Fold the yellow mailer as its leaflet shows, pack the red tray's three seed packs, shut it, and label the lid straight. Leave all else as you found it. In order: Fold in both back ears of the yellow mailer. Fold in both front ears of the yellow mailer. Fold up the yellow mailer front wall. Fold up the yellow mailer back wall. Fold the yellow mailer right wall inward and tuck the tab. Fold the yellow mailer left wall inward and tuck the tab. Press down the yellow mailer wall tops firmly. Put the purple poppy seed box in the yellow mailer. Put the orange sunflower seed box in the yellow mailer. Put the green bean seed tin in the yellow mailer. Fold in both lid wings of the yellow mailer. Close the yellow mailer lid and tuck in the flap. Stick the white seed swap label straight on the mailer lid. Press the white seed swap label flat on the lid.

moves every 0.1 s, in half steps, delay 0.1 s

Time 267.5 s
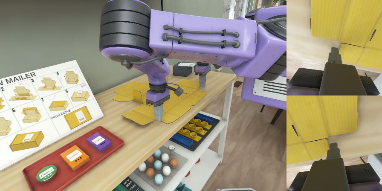C526 R575597477504600504567494574000e649515500 L506597402496600496567505574000e492503331

R497518503 L495516504
R493532505 L493532505
R495536504 L493536505e494518518
R494526502 L497528503
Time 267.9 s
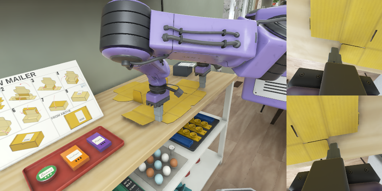C526 R575599478504600504567495574000e648516500 L506599402496600496567505574000e492504332

R494514496 L502514506
R493506490 L508506508
R491502489 L511502511
R489502489 L512502512
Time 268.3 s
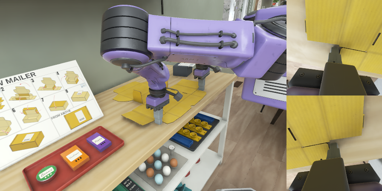C526 R574602477504600504567494574000e646517500 L506602403496600496568505574000e491505334

R490496491 L508496509
R493490494 L505490507
R496482495 L504482505
R497474493 L506474504
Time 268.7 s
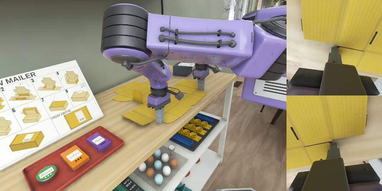C526 R573602476504600504567494574000e644516500 L507602404496600496567506574000e491504336

R494468492e504490500 L507468506
R491464489 L510464509
R491466489 L509464511
R492470491 L508470509
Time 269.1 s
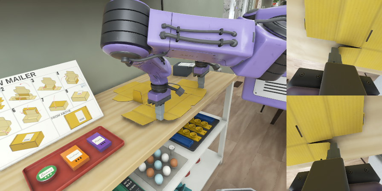C526 R572597476504600505567494574000e645515500 L507597404496600496567506574000e492502335

R503492503497500503500 L497492497503500497500e500508480
R516516517495500504500 L484518483505500496500
R517542519494500507500 L483542481507500495500
R508550509492500508500 L491550489508500494500
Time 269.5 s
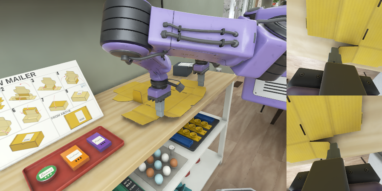C526 R573595476503600503567495574000e646514500 L507595404497600497568504574000e492502333

R497540497 L503538503
R492520491e494520501 L508520509503500497500
R492502491e496510500 L508502509
R494494492499500503500e500504500 L505494507501500497500
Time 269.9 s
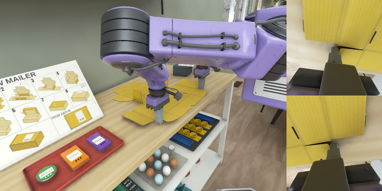C526 R573602477500600500567500574000e648518500 L507602404500600500568500574000e491506332

R495486493494500507500 L507488506507500495500
R494480492489500511500 L508480508513500490500
R491472489483500516500 L511472511519500483500
R487466484476498521500 L514466513524500479500
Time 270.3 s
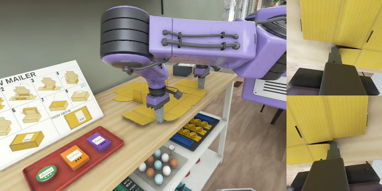C526 R572600476498600498568503574000e650518500 L507600405502600503568497574000e492506330

R482462477472500525500 L520462522528500475500e512524441
R475460472470500526500 L525460528530500474500e512526447
R468460461474500522500 L534460538524500479500e505514472
R461462454 L540462544515500485500
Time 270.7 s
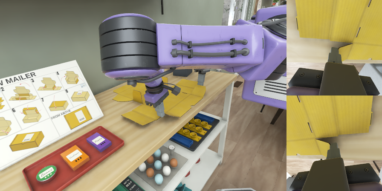C526 R570593472483597482566524571000e658519500 L510593408516597519565475571000e494510319

R455468452 L543468549
R454476452e449494502 L545476550
R455490450498500501500 L546490552
R455502450 L545502550
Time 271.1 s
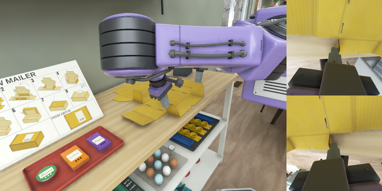C526 R563589466480595478564530571000e653517500 L517589415521595523564469570000e493507324

R457516451 L543516549
R459528454 L541526546
R463538459502500499500 L536538539500500500500
R471544467504500498500 L531544532497500503500
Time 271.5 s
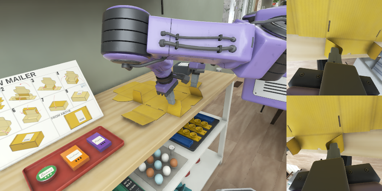C526 R555591457480595477564530570000e640519499 L525591424521595523564469570000e491505339

R478546474507500495500e451520488 L522546526494500507500e499506564
R487542484510500493500 L516542517491500508500e501504558
R492532491509500492500 L508532509491500508500e503504549
R496522495508500494500 L504522505492500508500e504498535
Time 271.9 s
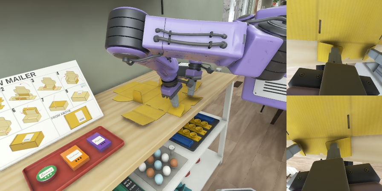C526 R551598453482596480565527571000e634521498 L528598428518596520565473571000e491505348

R497512497505500496500 L501512502e502502521
R499502498 L500502500
R503474501503500497500 L499474498497500503500
R503442503506500493500 L496442495493500505500
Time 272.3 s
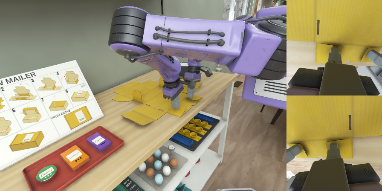C526 R551600452485598485566521572000e630520497 L529600428514598516566478572000e492505352

R505412507509500492500e499444498 L495412493491502508500
R508404509511500491500e495438493 L493404490489500509500
R510414519519500483500e484438487 L484414487481500517500
R508432529523500477500 L471432488474500522500
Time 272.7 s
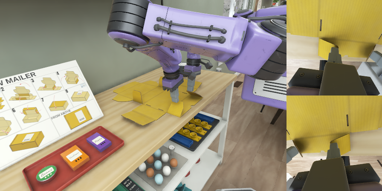C526 R552589453489599489567516573000e630513497 L528589427510599512567484573000e493498351

R505458526520500481500 L473458494477500518500
R501480517512500488500 L483480496
L495494498495500504500
hold
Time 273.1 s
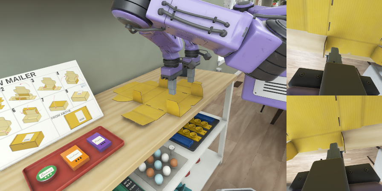C526 R553580457499600499568501574000e626504494 L524580426501600501567499574000e497490354

hold
hold
hold
R468504507494474507500 L495500487500526500500e490516482
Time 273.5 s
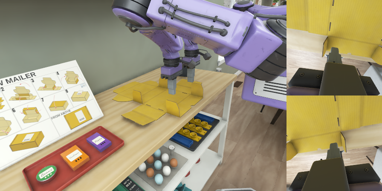C526 R553579457500600500567500574000e626504494 L524579426500600500568500574000e497489354

R436506514491450515515 L490498472500550500513e486520462
R410508519487430521500 L486498462500570500500e482526449
R404508519488426523518 L484496461500576500521e485526450
R408508513489424524500 L489498468500576500500e486528458
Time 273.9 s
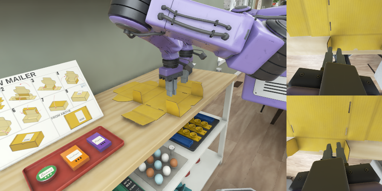C526 R543580459493600494545508589028e624509494 L522579421500600501585500553025e495492349

R417510505493422525514 L492498477498576501513e489526468
R428512494496422526500 L499500483498576501500
R435512484500422526513 L500500489500576500513
R440512478503422527500e473546483 L502502490500578500500
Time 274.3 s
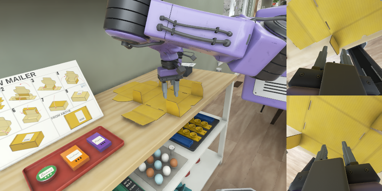C526 R529582460485598485500515599056e618519492 L521579417500600500599500511051e493496343

R444514472505424528513e475546482 L502502495500578500513
R447516468505424528500e476550480 L505502496500578500500
R448522466505426528514 L506502498500576500514
R447540462505428526500 L506502499500576500500e496520500
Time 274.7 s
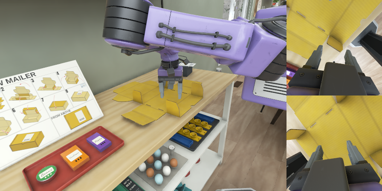C526 R520584456478595478455510589082e614527489 L522579416500600501594500466077e492499342

R448556459504434524511 L504502500500572500513
R463550468503454516500 L503502501500552500500
hold
hold
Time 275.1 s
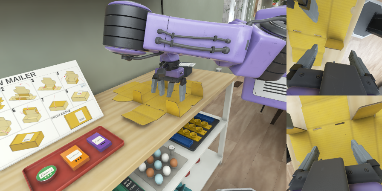C526 R512592450475593472427501568094e608535484 L522580416500600500575500433092e492502341

R500500500
hold
hold
hold
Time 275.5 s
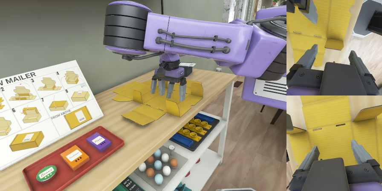C526 R511593450475593472426500567094e607536483 L522580416500600500573500432092e491502341

R492528492 L500536500
R487552484 L502572499e493534514
R482566479 L500592500e492544521
R483554481 L494582502e494540522
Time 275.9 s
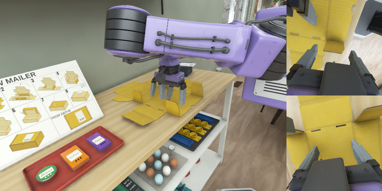C526 R510598448475593472426500567094e606537482 L523586416500600500574500432092e491504343

R489532489 L489552509e496526517
L484526513
R499524494 L480506515
L481494512
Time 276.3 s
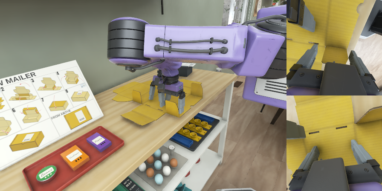C526 R508600447474593472426500567094e604539479 L521595418500600500574500432092e490510346

L487486510500498500500
L487480510
L484474513
L478472516
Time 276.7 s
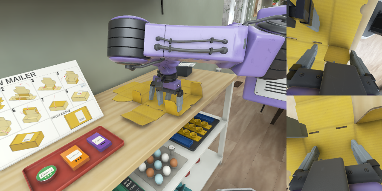C526 R508600447475593472426500567094e603539479 L520593419500600500574500433093e490509346

L476472519
L474474520
L471476523
L467478525
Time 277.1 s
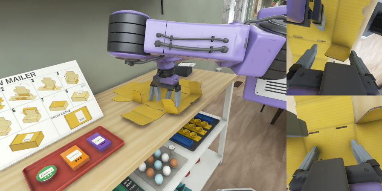C526 R508600447474593472426500567094e603539479 L518588421501600499574499433094e491506346

L464480528
L461484532e501502513
L458488533
L455490537
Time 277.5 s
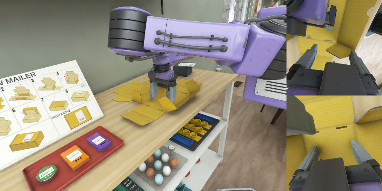C526 R508600447474593472426500567094e603539479 L513584426501600499574498433093e491505349

L453494537
L453500537
L455506537
L457512536
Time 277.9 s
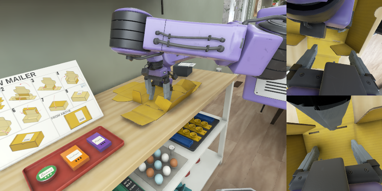C526 R508600447475593472426500567094e604539479 L506582432501600499574499433092e492505353

L460516532
R500516496 L465518526
R509480507e515496515 L475514517
R521436519500500500488e527476532
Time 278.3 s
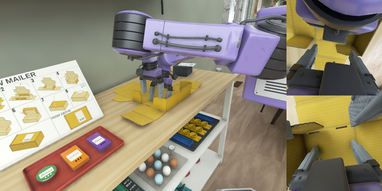C526 R508600447475593472426500567094e604539479 L501584436501600500574499433092e492506356

R531392532e537454545
R537370532499500503487e539442546
R549390499495498504500e545452544 Le497508499
R559420455492498506491e551472539
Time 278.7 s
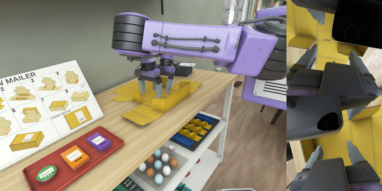C526 R514585451474592472426499567071e609533485 L500585437501600500574499433092e492507356

R564460412487498510500e548494532
R562490391485500511495e542514521
R541538402489500509500e521538504
R514580426492500506481
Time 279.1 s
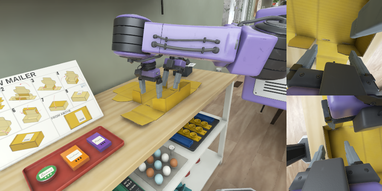C526 R524578436468588466426499567057e618532491 L500585437501600500574499433092e492508356

R491606454
R482604468e482554473
R486572482
hold
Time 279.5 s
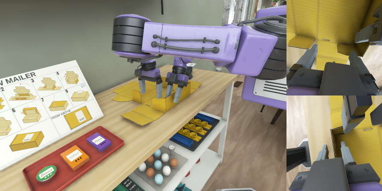C526 R523594429467587464426500567038e616539488 L500585437501600500574499433092e492508356

R499510498
R500502500500500500462
hold
hold
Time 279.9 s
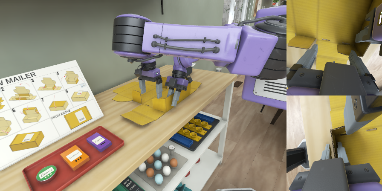C526 R522596429467587464426500567009e615542486 L500584437501600500574499433092e492508356

hold
R502500499
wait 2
R502506499 L481484517
R499510498 L460468534501502502500
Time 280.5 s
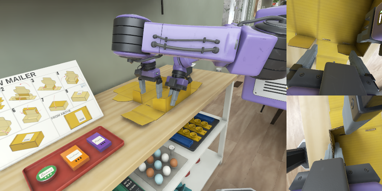C526 R522596429467587464426500568007e615542486 L500585437501600500574499433092e492508356

R499516498 L434466559
R499520498 L421482571e516512563
L417504575e519530570
L421522569500502500500
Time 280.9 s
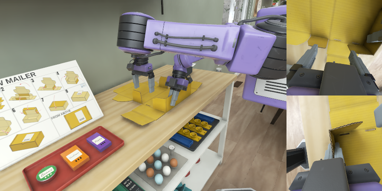C526 R522596429466587465426499568007e615541486 L490580446500600500574500432092e494507363

L444550548
L470572526
L490580507
L499570498
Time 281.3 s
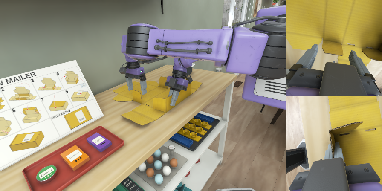C526 R522596429466587465426499568007e615541486 L482588454501600499573499432092e497514374

L509546490
L515524485
L515506485
L509494490
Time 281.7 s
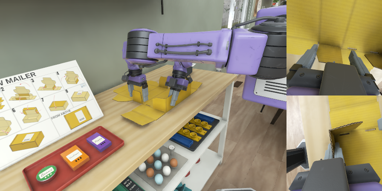C526 R522596429466587465426499568007e615541486 L484595452500600500573500432093e496516372

L509488492
L511482489499500498500e493496483
L516478487e493492483
L517476484
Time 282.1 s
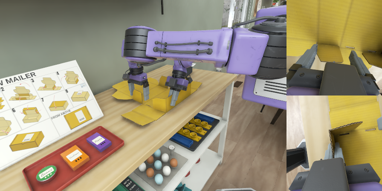C526 R522596429467587464426499567007e615541486 L485592451499600501573501432094e496515371

L520476481
L522478480
L525480476
L527482476
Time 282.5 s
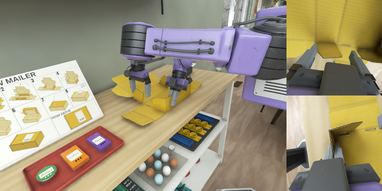C526 R522596429467587464426499567007e615542486 L487587449498600502573502432094e495512367

L529486472
L531488470
L536492467
L537494465
